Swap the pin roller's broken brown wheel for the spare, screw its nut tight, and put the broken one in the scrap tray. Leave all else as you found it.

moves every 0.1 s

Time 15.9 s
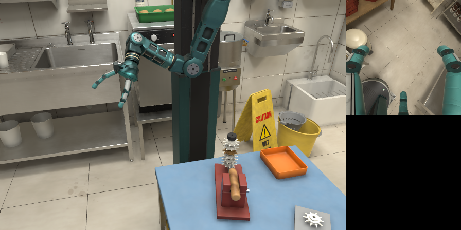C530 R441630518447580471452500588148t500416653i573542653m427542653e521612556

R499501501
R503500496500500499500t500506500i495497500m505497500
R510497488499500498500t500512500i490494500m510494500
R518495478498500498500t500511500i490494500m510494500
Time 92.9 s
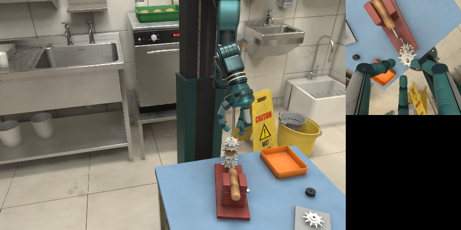C530 R552630455501600498460502592037t500472653i523513653m477513652e553615523

R494499503504503501500
R498499501
hold
hold
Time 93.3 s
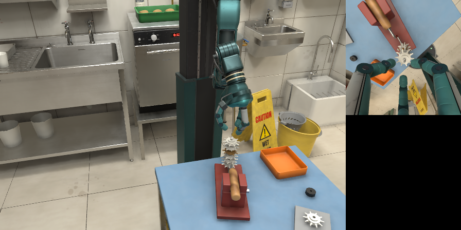C530 R551630456500600500462500592037t500472653i523513653m477513652e553615522

R499502500t500503500i498499500m502499500
R499504500t500502499i498499499m502499499
R500505500500501500500t500507498i491495497m508495497
R500505501t500501500i499500500m501500500
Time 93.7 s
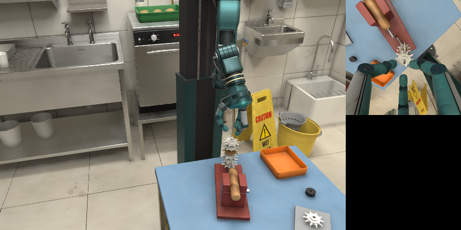C530 R551632456500600500462500593027t500477651i518511651m481511651e553615523

R500505501500501500500t500505499i494497498m506497498
R500505501t500500501i501501501m499501501
R500505501500501500500t500503499i496498499m503498499
R499505501t500508497i490494496m510494496
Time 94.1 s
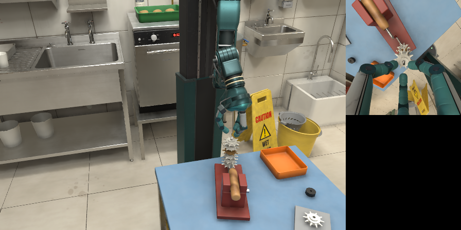C530 R551634456500600500463500593024t500479652i517510651m482510651e553615524

R499505501500501500500t500499500i502501501m498501501
R500506500t500496502
R500510500500501500500
R500514501
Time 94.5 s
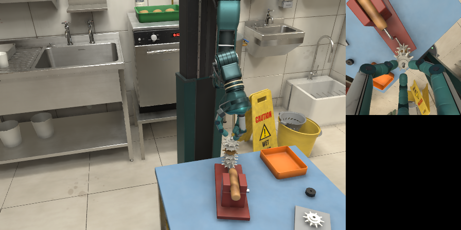C530 R551638456500600500465500594027t500478652i518511652m481511652e554616527

R500515501
R500513500
hold
R500502500
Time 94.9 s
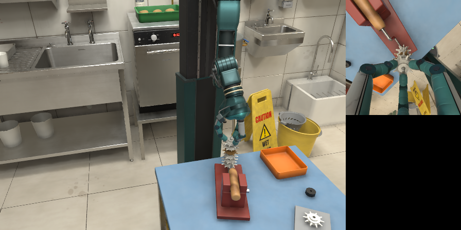C530 R551642456500600500465500594028t500478652i519511652m481511652e554616529

hold
hold
Rt500505500i497498501m503498501
hold
Rt500505500i496498500m504498500
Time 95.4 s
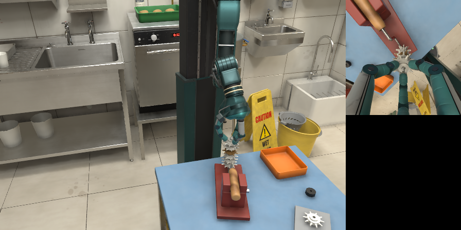C530 R551642456500600500465500594024t500481653i518510653m482511653e554616529

Rt500505500i494497500m506497500
Rt500505500
Rt500500499i494497499m506497499
Rt500503498i495497497m505497497
Rt500507497i491495495m509495495
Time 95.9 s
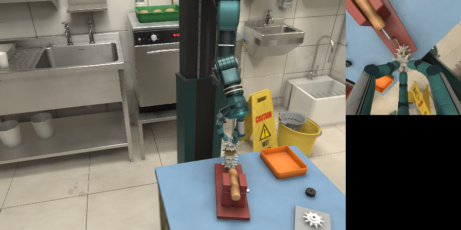C530 R551641456500600500465500594020t500483652i516509653m483510654e554616529

Rt500509496i488493493m512493493
Ri488493494
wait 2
R500492500
R500481500
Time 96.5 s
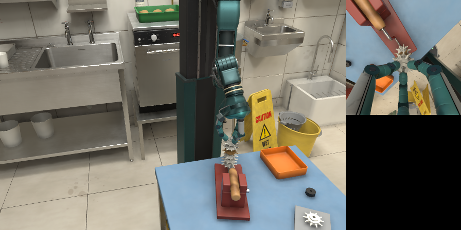C530 R551641456500600500465500594020t500483652i516509653m483510653e554616529

R500472499
R501468499498500500500
R505472497494500499500
R510479493490499499500
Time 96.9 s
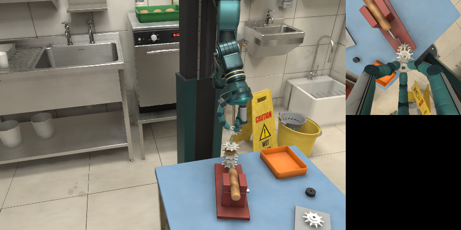C530 R551629456500600497465502594020t500483652i516509653m483510653e553615523

R515488489487498499500
R518495486484498498500
R518499485482498498500
R519501484483498498500
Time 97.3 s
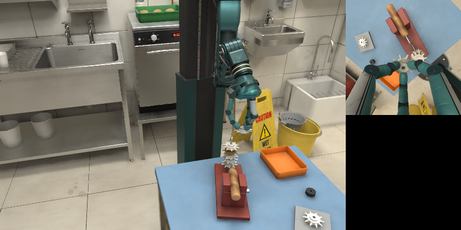C530 R559625449503596473462526589020t500483652i516509653m483510653e555616530

R522509481486498499500
R525519478491497500500
R526530477499497500500
R524537477506497501500
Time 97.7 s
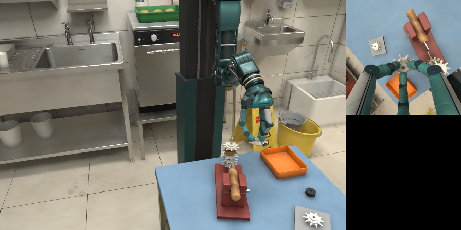C530 R569632440504592462459536584020t500483652i516509653m483510653e556617534

R522542479512498502500
R520544480516498502500
R519544481517498502500
R518543483517498502500
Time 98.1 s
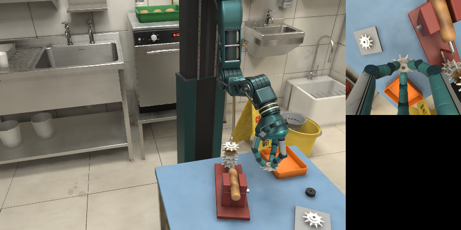C530 R578651431502599483455516588020t500483652i516509653m483510653e559614519

R515541486514499502500
R511538490510499501500
R505534495505499501500
R501529498502500500500
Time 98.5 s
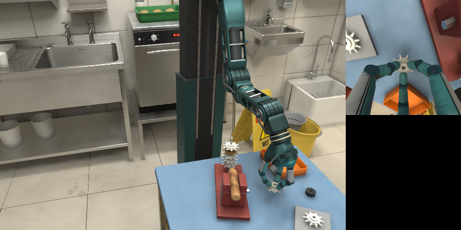C530 R583668427500600500454500589020t500483652i516509653m483510653e562610508

R500523500
R500515500
R500507501
R500502500
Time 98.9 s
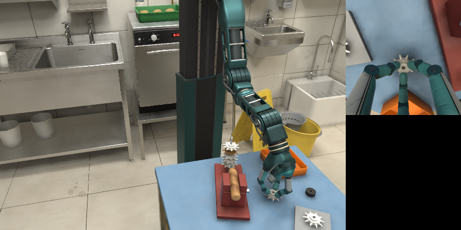C530 R583675427500600500454500589020t500483652i516509653m483510653e562610507

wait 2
Rt500508497i489494495m511494495
Rt500502499i495497497m506497497
Rt500496500i501500499m500500499
Rt500494500i503502499m498501499
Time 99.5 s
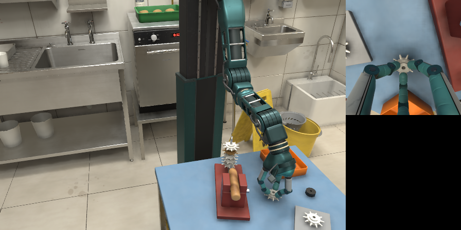C530 R583675427500600500454500589020t500483652i516509653m483510653e562610507

Rt500494500m497502499
Rt500497500i503502500
Rm498501500
hold
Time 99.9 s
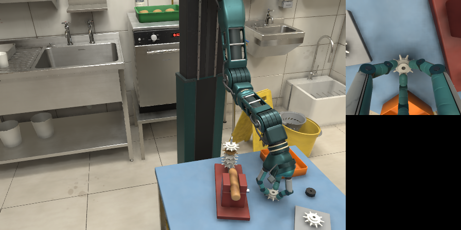C530 R583676427500600500454500589028t500477652i519511652m480511652e562610507

R500494500
R500485500
R499476501499500500500
R497469504497500500500
